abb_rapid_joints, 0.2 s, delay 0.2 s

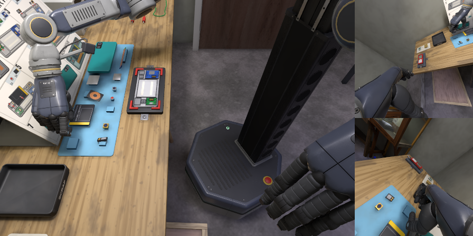R joints 15 63 -52 48 79 -70 -58, 632 -45 914, 5 8 -100, 27 96 10, 14, tips 17 27 106, 18 67 107, 6 43 74, -10 40 66, -22 39 60. L joints -95 -66 145 125 80 -114 19, 334 359 1116, 0 0 -100, -100 0 0, 96, tips 15 12 123, 21 -106 124, 4 -106 125, -13 -107 122, -28 -104 102. Torso joints 589. Base. Camera 536 389 1420, -26 -53 -81, -89 45 -1
T_ROB_R: MoveAbsJ [15.3,63.4,-51.7,48.0,79.3,-70.4,-58.5], vmax, fine, tool0;
T_ROB_R: g_MoveTo 13.7;
T_ROB_R: Set_thumb [17.3,26.5,106.1];
T_ROB_R: Set_index [17.6,66.9,107.5];
T_ROB_R: Set_middle [6.2,43.5,74.4];
T_ROB_R: Set_ring [-9.9,40.2,65.8];
T_ROB_R: Set_little [-21.6,39.1,60.0];
T_ROB_L: MoveAbsJ [-94.7,-66.4,144.7,124.7,79.6,-113.7,18.6], vmax, fine, tool0;
T_ROB_L: g_MoveTo 96.0;
T_ROB_L: Set_thumb [15.0,12.0,123.1];
T_ROB_L: Set_index [21.1,-105.7,124.2];
T_ROB_L: Set_middle [4.0,-106.2,125.3];
T_ROB_L: Set_ring [-12.5,-106.9,121.5];
T_ROB_L: Set_little [-28.2,-104.4,102.2];
Set_torso [588.6];
Set_base [0.0,0.0,0.0];

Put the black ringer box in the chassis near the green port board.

T_ROB_R: MoveAbsJ [18.2,52.7,-51.2,55.6,85.4,-69.2,-72.2], vmax, fine, tool0;
T_ROB_R: g_MoveTo 8.4;
T_ROB_R: Set_thumb [17.4,28.4,105.6];
T_ROB_R: Set_index [18.2,64.0,106.4];
T_ROB_R: Set_middle [6.3,43.6,72.0];
T_ROB_R: Set_ring [-9.9,40.2,64.7];
T_ROB_R: Set_little [-20.8,39.1,58.2];
T_ROB_L: MoveAbsJ [-94.8,-66.5,144.7,124.6,79.6,-113.7,18.7], vmax, fine, tool0;
